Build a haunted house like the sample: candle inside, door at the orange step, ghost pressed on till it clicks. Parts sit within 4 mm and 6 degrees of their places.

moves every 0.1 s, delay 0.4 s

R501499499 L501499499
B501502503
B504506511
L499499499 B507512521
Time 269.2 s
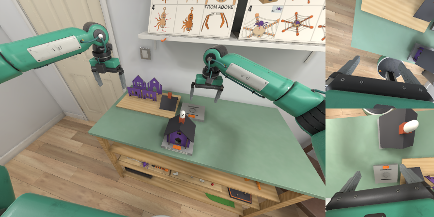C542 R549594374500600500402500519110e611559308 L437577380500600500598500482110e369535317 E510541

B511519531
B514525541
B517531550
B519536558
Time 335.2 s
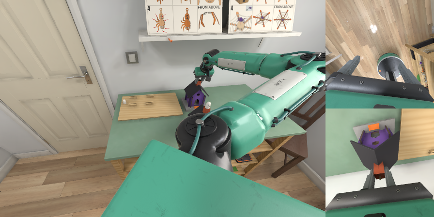C541 R560605440495591542401500487025e606539336 L336577214501600500544500590110e378535132 E436541

hold
R500500498
hold
hold
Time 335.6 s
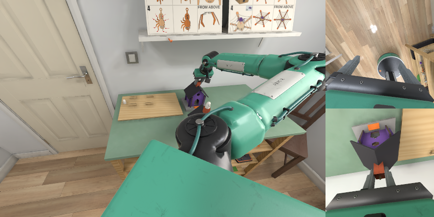C541 R560608441495591542401500487025e606540337 L336577214501600500544500590110e378535132 E436541

R501499499
hold
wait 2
R500489499
R500480499
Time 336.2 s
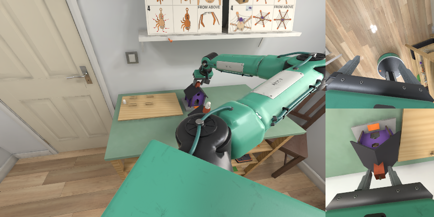C541 R560609441495591542401500487045e605540337 L336577214501600500544500590110e378535132 E436541

R499476498e500498499
R496475498500501501500
R484478497498504504500
R470485496496507507500
R459496496494510509500
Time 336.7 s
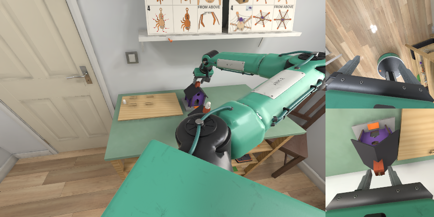C541 R560604441495591542401500487045e606539336 L336577214500600500544500590110e378535132 E436541

R451505495493511510500e486505523
R450512494493511510500e485510525
R450517494492512511500e483511526
R450519495491512511500e480512528
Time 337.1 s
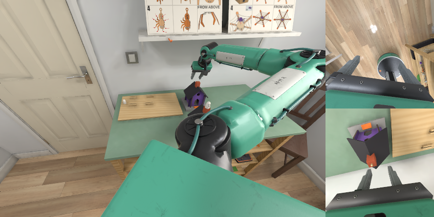C541 R553596440492591540400494493045e604538339 L336577214500600500544500590110e378535132 E436541

R450519496491512510500
R449518497490512509500
R449517498489512509500
R449516499490512508500
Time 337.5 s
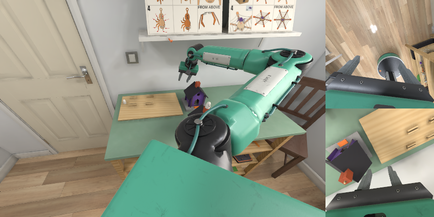C541 R531601439483594531403479512045e598541349 L336577214500600500544500590110e378535132 E436541

R449515499489512508500
R448514499488512508500
R449514500489511507500
R448515500489512507500
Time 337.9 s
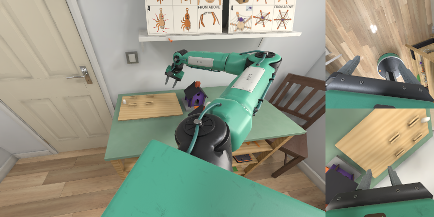C541 R505611438474595519413468537045e584547365 L336577214501600500544500590110e378535132 E436541

R449514500488512507500
R449514499487511506500
R448515499487512505500
R449514499488512505500
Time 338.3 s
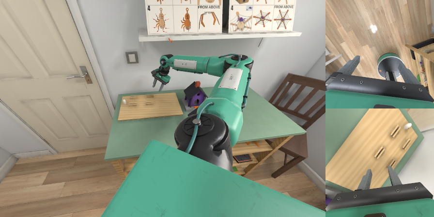C541 R482618439466594508425468558045e569555376 L336577214500600500544500590110e378535132 E436541

R449514499488511505500
R449515499487511504500e452518510
R449515499486511504500e450517507
R451513500487510504500e448518505
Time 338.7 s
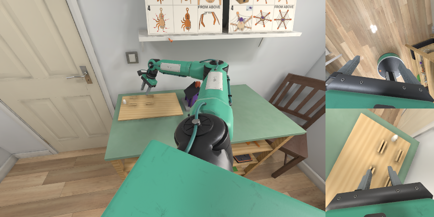C541 R462625439459591497438474574045e556561382 L336577214500600500544500590110e378535131 E436541

R456512499488509503500e450516502
R467508499491507502500e462514498
R479505499495505501500e473509498
R491502499498503501500
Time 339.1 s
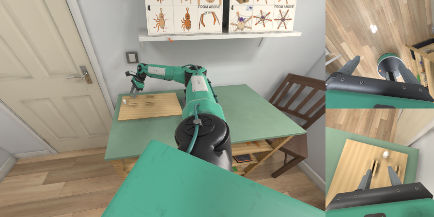C541 R436633440451586485455490589045e530571387 L336577214500600500544500590110e379535131 E436541

hold
hold
R501499499
R500500499
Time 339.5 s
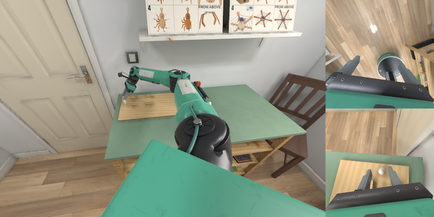C542 R424637440447582479463500593045e519575387 L337577214501600500544500590110e379535131 E436541

R500505499
R501511499
R501517499
R501519499
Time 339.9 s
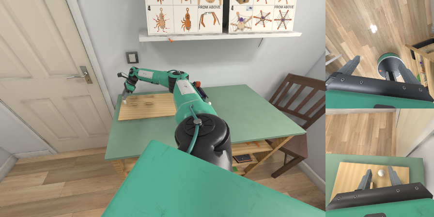C541 R423637440446582480464500593045e518575387 L336577214500600500544500590110e379535131 E436541

R500517499
R501510499
R501504498
hold
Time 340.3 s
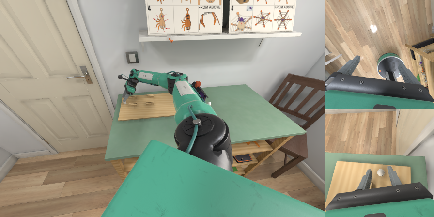C541 R423643440446582480464500593045e516579386 L336577214501600500544500590110e379535131 E436541

hold
R500499499500500500465
hold
hold
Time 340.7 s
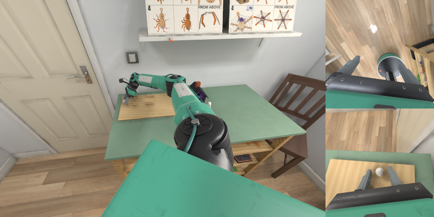C541 R423648440446582480464500593045e516580386 L336577214501600500544500590110e379535131 E436541

hold
hold
hold
R503492499500501499500
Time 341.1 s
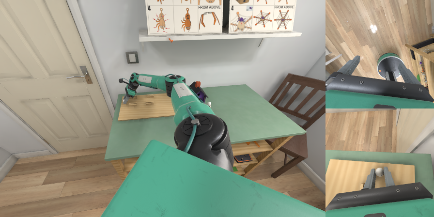C541 R423648440446582480464500593022e515580386 L336577214501600500544500590110e379535131 E436541

R506485499499503498500
R512482499498507496500
R519483499497510494500
R525483499497513492500
R528484499496515491500
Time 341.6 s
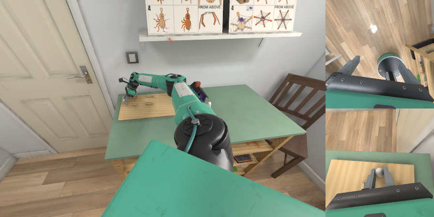C542 R424645440447583480466501594022e517578386 L337577214501600500544500590110e379535131 E436541

R529484499496516491500
R530485499497516491500
R532487499498516492500
R533488499498516492500
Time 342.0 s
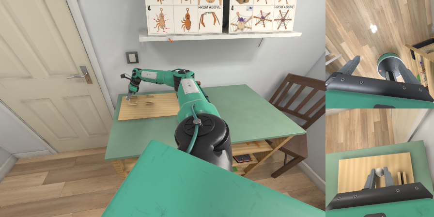C541 R433639440453587485483507598022e525574387 L336577214501600500544500590110e379535131 E436541

R534488498498517492500
R534488498498517493500
R535489498499517493500
R535490498499517493500
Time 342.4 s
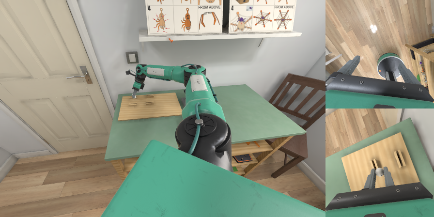C541 R448633440462592493512513598022e540566386 L336577214501600500544500590110e379535131 E436541

R534490498500518493500
R535489498500518494500
R535490498500517494500
R536490498501518494500
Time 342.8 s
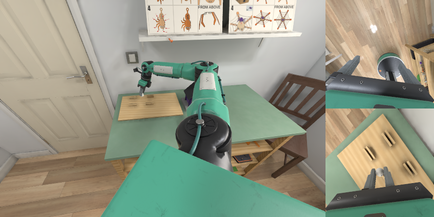C541 R463628440471596500539512591022e552562383 L336577214501600500544500590110e378535131 E436541

R536490498502518495500
R535490498502517495500
R535490498502518495500e519496491
R534490498503518496500e519497490
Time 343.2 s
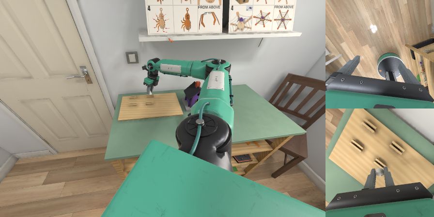C541 R478624439481598507564506577022e562558379 L336577214501600500544500590110e378535131 E436541

R534490498503518496500
R535489498503518497500
R534489498504518497500
R534489498505518497500
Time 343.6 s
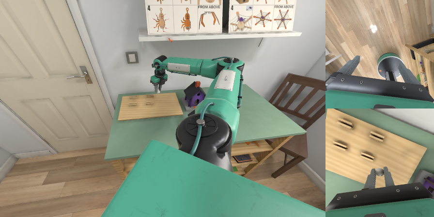C541 R492621439490598514580500560022e570556375 L336577214501600500544500590110e378535132 E436541

R533488498505517497500
R533487498505517498500
R533487498506517498500e515496487
R533486498506517498500e515499487
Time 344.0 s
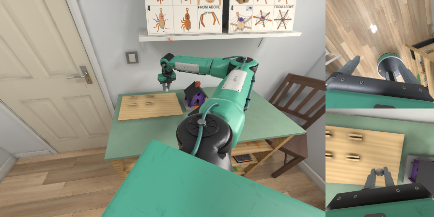C541 R508616438501597522595492532022e580552368 L336577214501600500544500590110e378535132 E436541

R533485498506518499500e515496486
R532484498507517499500e514494486
R532483498508517499500
R533481499508517499500
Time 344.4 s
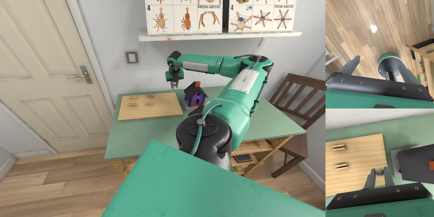C541 R523610438510595529599488505022e588550361 L336577214501600500544500590110e378535132 E436541

R533481499508516500500
R533481500509517500500
R532482501509516500500
R532484502509516500500e510498487
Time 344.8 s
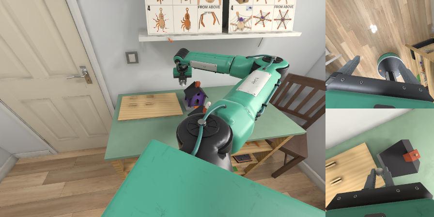C541 R537604437520591536597488477022e594547354 L336577214501600500544500590110e378535132 E436541

R531489503509516501500e508502490
R528494505509514501500
R521499506507510500500
R513502505505506500500
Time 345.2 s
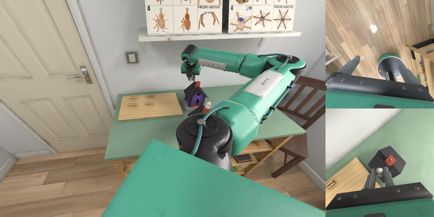C541 R550597438528587541589492455022e598545349 L336577214501600500544500590110e378535132 E436541

R506501502502503500500
hold
hold
hold
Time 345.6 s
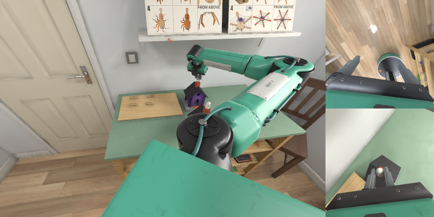C541 R561596441536582545579500438022e601545345 L336577214500600500544500590110e378535132 E436541

R500502498500500501500
R499505498
R499505498
R500504498
R500504498
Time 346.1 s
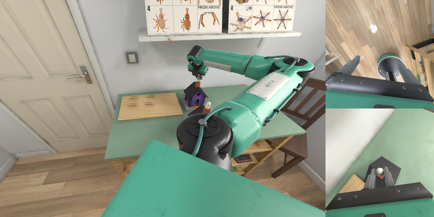C541 R561596441536582545578500438022e602545345 L336577214501600500544500590110e378535132 E436541

R501504498
R500503499
hold
hold
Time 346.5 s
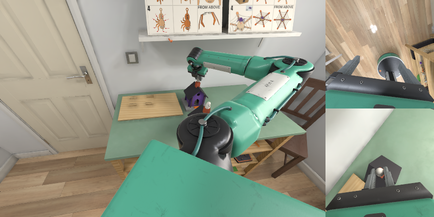C541 R561599440536582545578500438022e602546345 L336577214501600500544500590110e378535132 E436541

hold
R500499498
R500500499500500500518
hold
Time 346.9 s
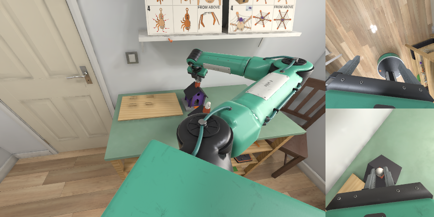C541 R561600440536582545578500438022e601546345 L336577214501600500544500590110e378535132 E436541

R500500499
hold
R501499498
hold
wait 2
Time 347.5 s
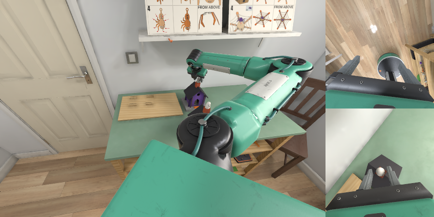C541 R561600441536582545578500438040e601546345 L336577214501600500544500590110e378535132 E436541

R501489499
R501480500
R502477500
R502479500
R501487499e499501501
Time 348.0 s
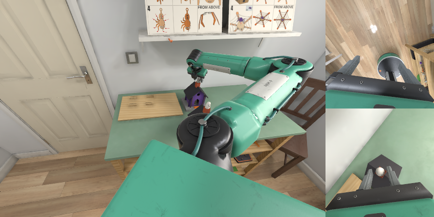C541 R561600440536582545578500438040e601546345 L336577214501600500544500590110e378535132 E436541

Re499504502
hold
R501499499500500500460
hold
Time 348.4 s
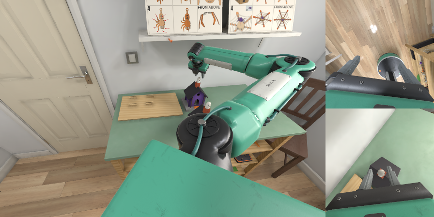C541 R561591441536582545578500438040e601544345 L336577214500600500544500590110e378535132 E436541

hold
hold
hold
R500503499
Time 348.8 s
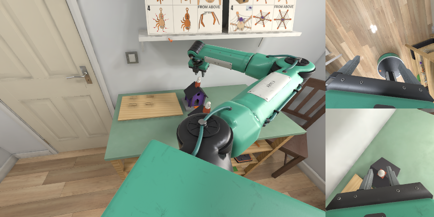C541 R561591441536582545578500438028e601545345 L336577214500600500544500590110e378535132 E436541

R500507499
R501508499
R501509498
R501512499
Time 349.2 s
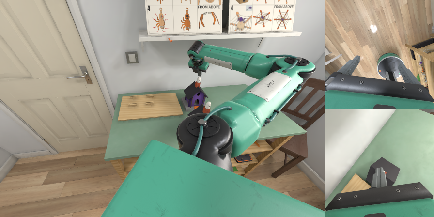C541 R561591441536582545578500438000e602545345 L336577214501600500544500590110e378535132 E436541

R501514501
R501515501
R501514501
R501509501
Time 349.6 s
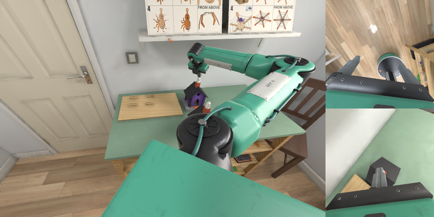C541 R561593441536581546578501438000e602545346 L336577214501600500544500590110e378535133 E436541

R501503501
R501497501
R501493501499500501540
R501492499
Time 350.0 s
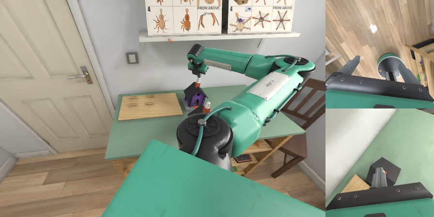C541 R561593442536581547578501438000e602545346 L336578214501600500544499590110e378535133 E436541

hold
hold
R501500499
R501505499
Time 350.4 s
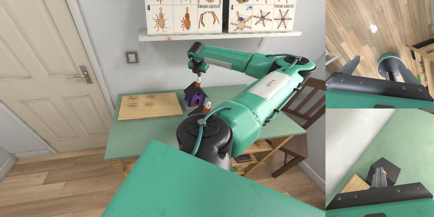C541 R561591441536582545578500438019e601544345 L336577214501600500544500590110e378535132 E436541

R500510499
R500514498e500504501
R500517498e500504501
R500515498e499503502
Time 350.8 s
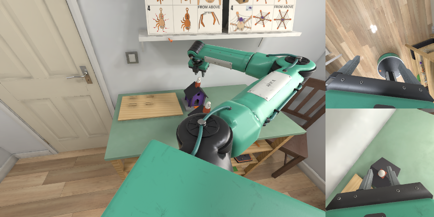C541 R561591441536582545578500438040e601544345 L336577214500600500544500590110e378535132 E436541

R500509498
R500504498
hold
R501499499
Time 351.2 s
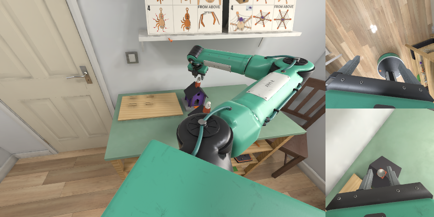C541 R561597441536582545578500438040e601545345 L336577214501600500544500590110e378535132 E436541

R501499499500500500470
hold
hold
hold
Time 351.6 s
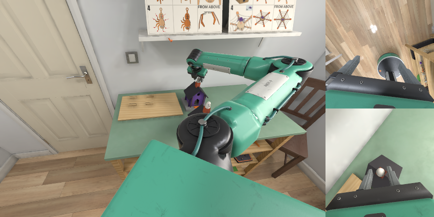C541 R561600441536582545578500438040e601546345 L336577214501600500544500590110e378535132 E436541

hold
R500497499
R500495499
hold
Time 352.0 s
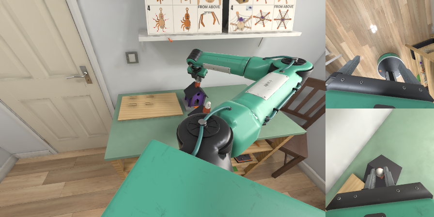C541 R561600441536582545578500438023e601546345 L336577214500600500544500590110e378535132 E436541

hold
hold
R501499498
R501500497
R501501497
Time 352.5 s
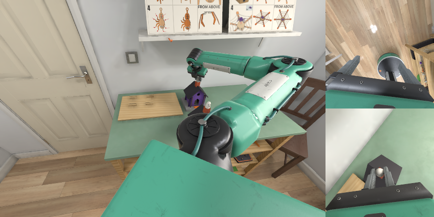C541 R561599441536582545578500438023e601545345 L336577214501600500544500590110e378535132 E436541

R500501497500500500517
hold
hold
hold
R501497499
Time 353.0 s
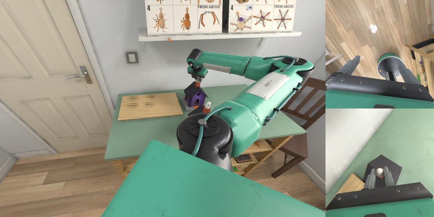C541 R561600440536582545578500438023e601545345 L336577214500600500544500590110e378535132 E436541

R501491499
R501483498
R501479497
R501478495
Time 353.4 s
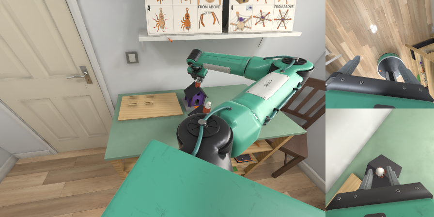C541 R561600440536582545578500438040e601545345 L336577214501600500544500590110e378535132 E436541

R502483486e506499491
R504488475501500500520e510499484
R506489463e515498475
R507489455e517495469
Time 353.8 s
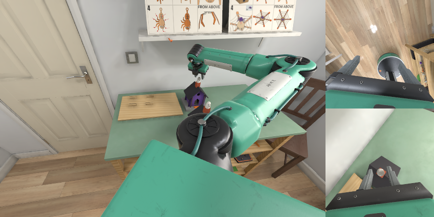C541 R561592439536582545578500438040e602544344 L336577214501600500544500590110e378535132 E436541

R507490455e516495468
R506492459e513497471
R505495469e509499478
R504497479e506500485
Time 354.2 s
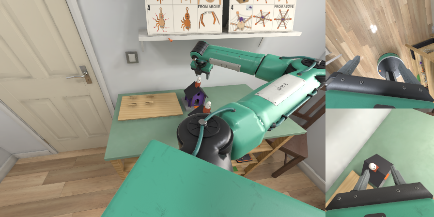C541 R563587425536581546578501438060e608543333 L336577214500600500544500590110e378535132 E436541

R502498490
R501499497
hold
hold
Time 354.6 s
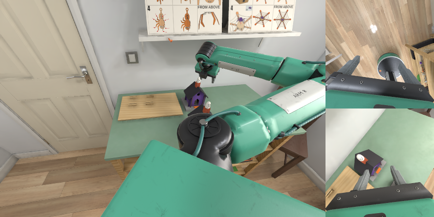C541 R565585411536581546578501438060e613542323 L336577214501600500544500590110e378535132 E436541

hold
hold
hold
hold
